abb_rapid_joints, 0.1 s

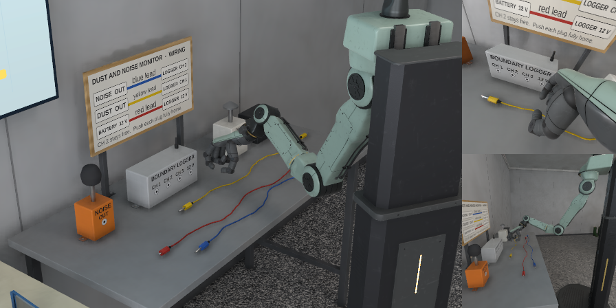R joints -7 24 86 31 -80 -12, 666 214 83, -18 34 -92, 87 49 1, 17, tips 23 31 129, 23 82 130, 8 52 90, -13 49 80. Torso joints 630. Base. Camera -1298 892 1120, 85 -31 -42, -35 -94 0
MoveAbsJ [-6.6,23.8,85.8,31.5,-80.3,-12.3], vmax, fine, tool0;
g_MoveTo 16.6;
Set_thumb [22.5,31.2,128.5];
Set_index [23.2,81.6,130.3];
Set_middle [7.9,52.3,89.8];
Set_ring [-13.5,48.6,80.0];
Set_torso [629.7];
Set_base [0.0,0.0,0.0];

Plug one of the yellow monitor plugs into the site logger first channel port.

MoveAbsJ [-11.1,22.1,85.7,31.0,-77.6,-10.2], vmax, fine, tool0;
g_MoveTo 16.8;
Set_thumb [22.6,31.0,128.6];
Set_index [23.4,81.2,130.4];
Set_middle [7.8,52.4,90.5];
Set_ring [-13.5,48.7,80.0];
